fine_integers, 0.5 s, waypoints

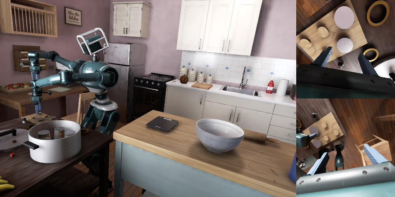R 398 -299 286, -1 0 -100, 0 -100 0, 100. L 461 -89 94, 0 0 -100, 46 89 0, 76. Base. Camera 923 1426 633, -72 -64 -27, -68 73 8
39809,-29913,28644,31395,-7,-199,9971,46083,-8945,9364,-7397,-30503,34,7574,0,0,0

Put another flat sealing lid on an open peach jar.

39814,-29909,28646,31395,-7,-199,9971,46227,-9188,3193,-7386,-30501,32,7574,9,-5,-1
